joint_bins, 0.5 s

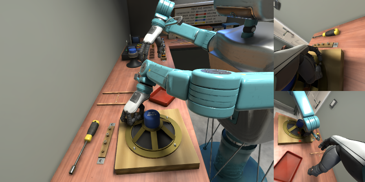R joints 123 50 -71 123 94 -83 43, 459 -136 1063, 0 0 -100, 83 56 0, 81, tips 15 -1 124, 21 94 126, 4 95 126. L joints 116 12 -104 93 69 -96 120, 581 72 876, 0 0 -100, -76 -65 0, 1, tips 9 -35 106, 27 -59 108, 7 -44 76. Torso joints 177. Base. Camera 575 529 1310, -3 -85 -53, -99 10 -10

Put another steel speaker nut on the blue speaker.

128 128 128 128 128 128 128 215 128 128 128 128 128 128 128 128 128 128 128 128 128 128 128 128 19 133 130 129 122 126 128 127 129 127 128 128 128 128
